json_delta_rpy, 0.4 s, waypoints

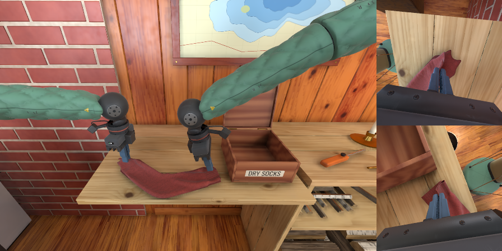R 564 -93 40, -7 -30 -95, -98 20 1, 3. L 623 214 36, 0 0 -100, 98 -19 0, 4. Head -2 29. Camera 153 -1 434, 87 -4 -49, -4 -100 0

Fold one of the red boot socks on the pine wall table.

{"right": {"position": {"x": 16.7, "y": -4.2, "z": -27.4}, "rotation": {"roll": 0.1, "pitch": -0.2, "yaw": 0.0}, "grip": 0.00}, "left": {"position": {"x": 16.6, "y": -4.4, "z": -26.4}, "rotation": {"roll": 0.0, "pitch": -0.2, "yaw": 0.0}, "grip": 0.05}}
